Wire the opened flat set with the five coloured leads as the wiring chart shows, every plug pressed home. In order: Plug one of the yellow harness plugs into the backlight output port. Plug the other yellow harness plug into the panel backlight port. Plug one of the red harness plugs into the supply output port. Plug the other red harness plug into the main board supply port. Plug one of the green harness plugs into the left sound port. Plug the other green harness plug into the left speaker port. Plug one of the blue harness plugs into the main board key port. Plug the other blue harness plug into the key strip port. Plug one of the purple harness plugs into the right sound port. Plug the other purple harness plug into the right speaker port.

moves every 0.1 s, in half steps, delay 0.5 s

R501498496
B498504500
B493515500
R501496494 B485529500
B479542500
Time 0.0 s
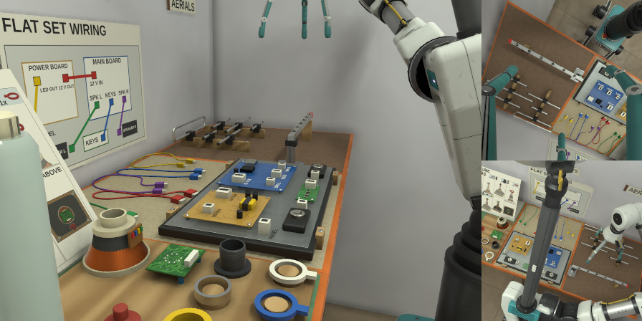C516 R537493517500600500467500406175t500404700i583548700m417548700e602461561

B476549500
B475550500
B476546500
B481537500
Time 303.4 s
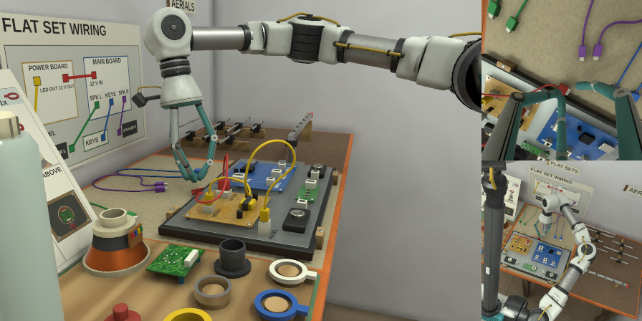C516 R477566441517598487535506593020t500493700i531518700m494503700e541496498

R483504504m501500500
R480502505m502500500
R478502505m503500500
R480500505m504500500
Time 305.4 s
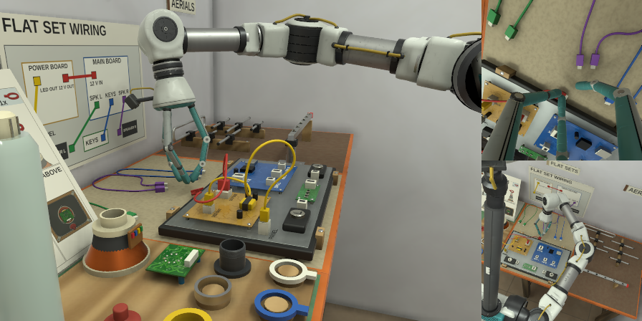C516 R473566441517598487534506594020t500493700i531518700m494504700e539497495

R504488499496486499500
R506480500490468500500
R509480498482446499500
R511488499473430499500
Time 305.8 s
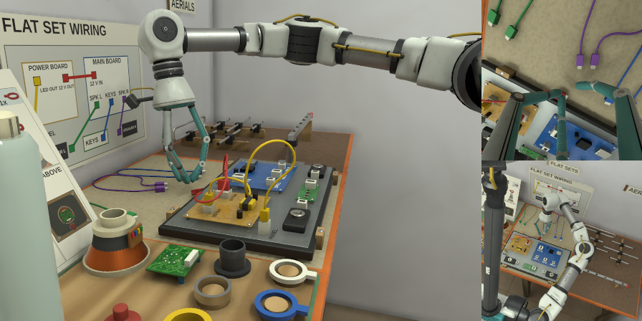C516 R473566441517598487534506594020t500493700i531518700m494504700e539497495

R512496501469418500500
R512502501464414503500e491530496
R510502500462412505500
R511504499461412507500
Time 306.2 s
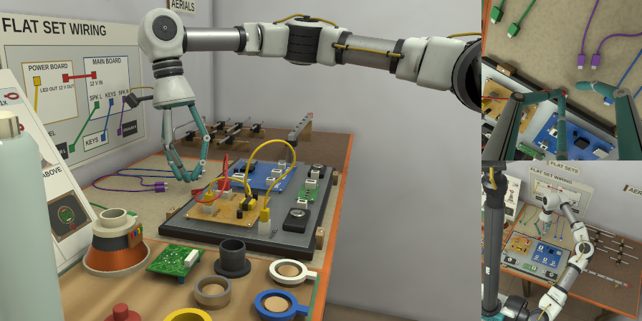C516 R473565442518597486529508595020t500493700i531518700m494504700e539497495

R509506498459414508500
R511506499456414510500
R512508501454416511500
R512506501456420512500
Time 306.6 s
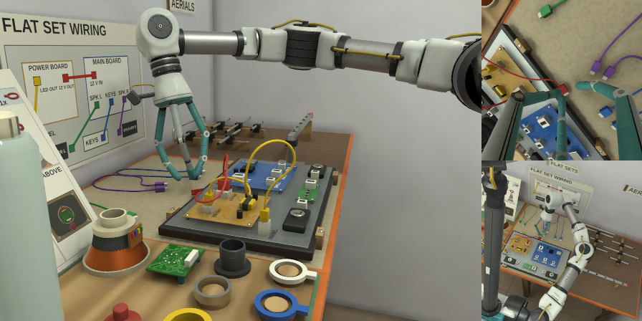C516 R475564441525595480489523597020t500493700i531518700m494504700e538500495

R511506499467442508500
hold
hold
R502498499498496501500
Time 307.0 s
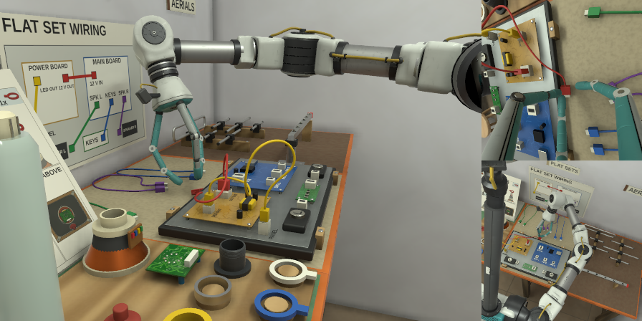C516 R477564441532591473447541574020t500493700i531518700m494504700e537505494

hold
hold
Rt500491499i492495500m491505499
hold
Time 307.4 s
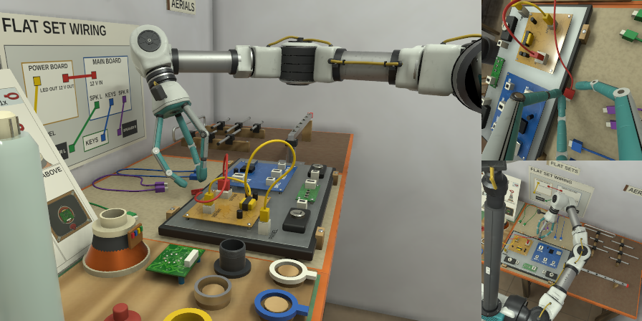C516 R479565441538586467424550542020t500493700i531518700m494504700e536510493

Rt500490499m490506499
Rt500487500m489506500
Rt500488501
hold
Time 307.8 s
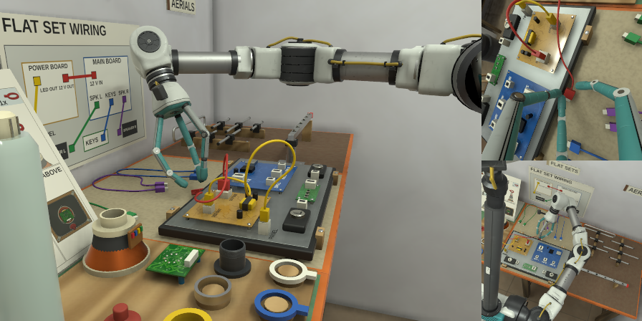C516 R479565441538586467423550540020t500493700i531518700m494504700e536510493

Rt500497500
hold
hold
hold
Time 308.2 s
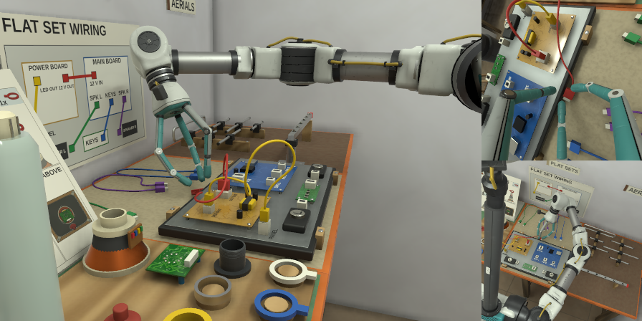C516 R479565441538586467423550540033t500479699i523513700m482511699e536510493

R501510496
R501522494500498500500
R501530494
R501528496
R501520496
R502514499
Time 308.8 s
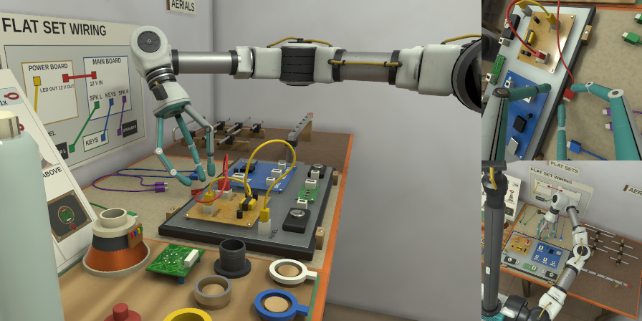C516 R479565441538586467423550540042t500471699i523513700m477513699e536510493

hold
R502502499
Rm499501501
hold
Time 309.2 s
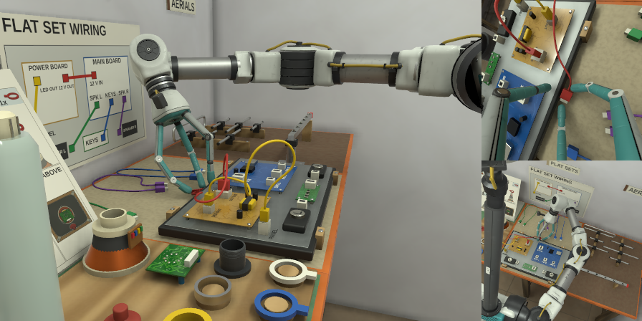C516 R479570441539586467423550539042t500471699i523513700m477513699e536512493

Rm498502502
Rm497503502
Ri492496500m500501502
Rm511495501
hold
Ri497498500
Ri494497498
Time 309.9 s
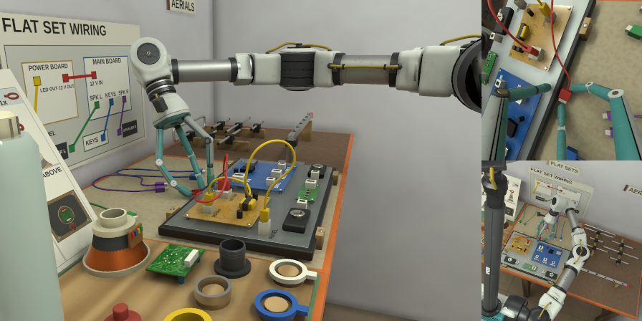C516 R479571441539586467422550539041t500471699i523513700m478513699e536513493

Ri490497497
R503500495i487496496
Ri485497496
Ri484498496
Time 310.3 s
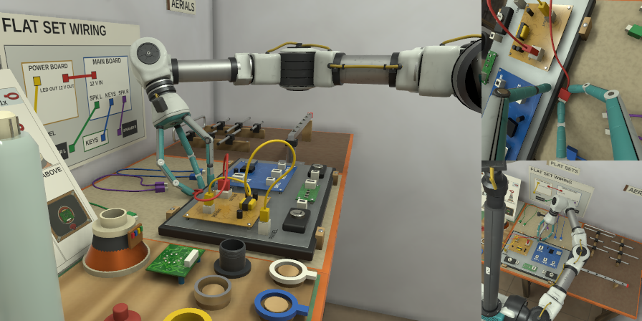C516 R478571441539586467422550539034t500471699i519510700m482509701e536513493

Ri485500497
Ri486501498
Ri487502498
Ri488503498
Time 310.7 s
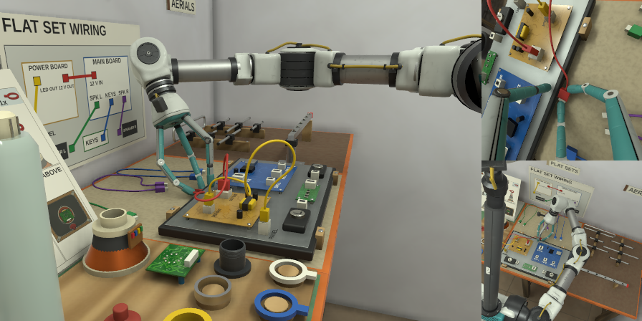C516 R478571441539586467422550539032t500471699i516508699m482509702e536513493

Ri490503498
Ri491503497
hold
R500500498
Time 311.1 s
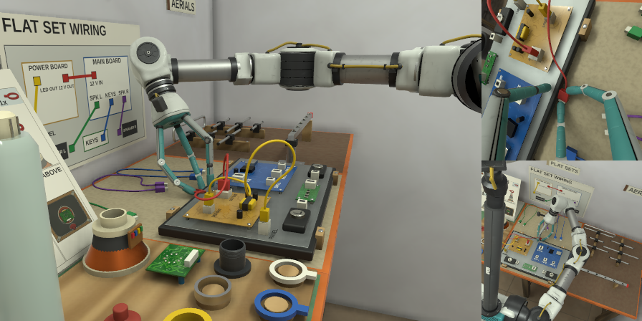C516 R478571441539586467422549539032t500471699i514508700m480509702e536513492

R498496500
R496486501
R496474501
R500460500i503497501m508499499
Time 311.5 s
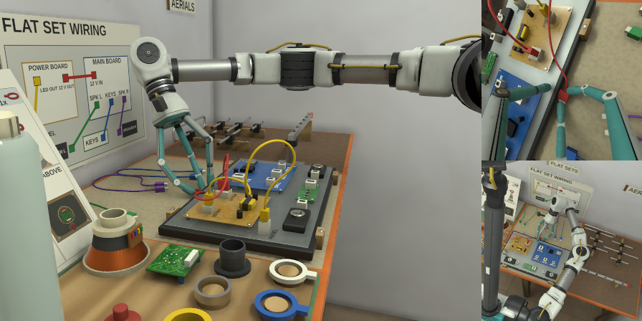C516 R478571441539586467422549539032t500471699i514509699m480510702e536513492

R505452497i506493502
R507460496i507492502m508498499
Ri502495500m506498499
Ri496500498m505497500
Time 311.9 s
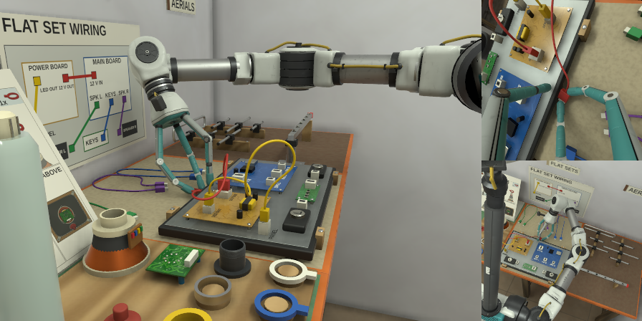C516 R478570441539586467422550539032t500471699i513512699m481509702e535512492

Ri489506497
hold
Ri495505500
Ri495503500
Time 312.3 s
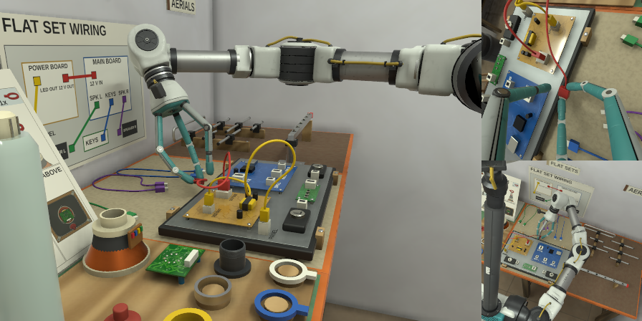C516 R478564441539586467422550539031t500471699i521504701m488507702e535510492

Ri493503499m508498498
Ri491500498m508497499
Ri489497497m509497499
Ri489494496
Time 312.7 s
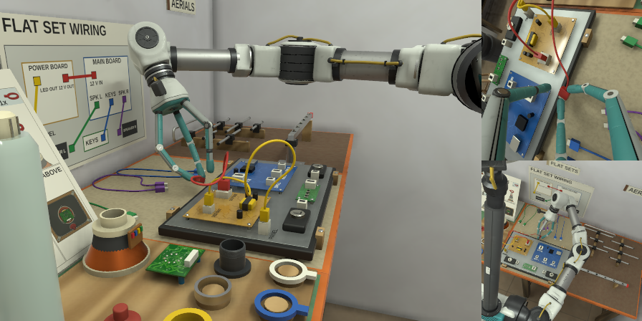C516 R478563441539586467423550539030t500471699i517509699m485506704e536509492

hold
hold
hold
hold
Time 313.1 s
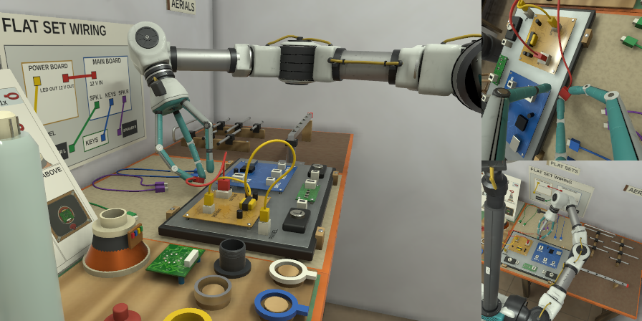C516 R478563441539586467423550539031t500471699i516512700m485506704e535509492

hold
hold
R512486493508504494500
R525476490514508487500e495474488
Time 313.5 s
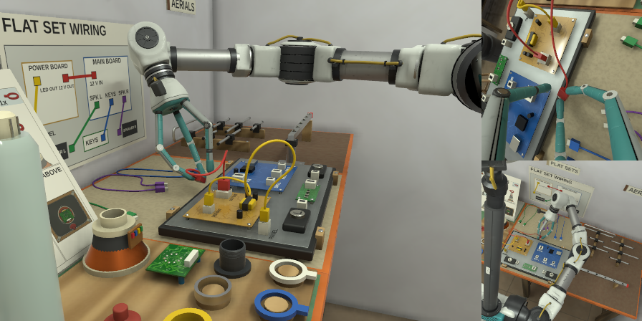C516 R478563441539586467423550539028t500471699i514507698m484506705e535509492

R541472484521514481500e495462488
R554480483529516476500e497456489
R556496483529518474500e497464489
R553510485529516476500
R538520489521512483500
R524522494
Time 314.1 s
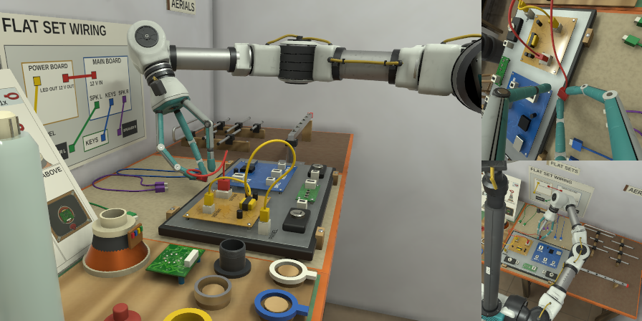C516 R479562440540586469424551542028t500471699i514507698m484506705e535508491

R511516497
R505510497
hold
Ri503504502
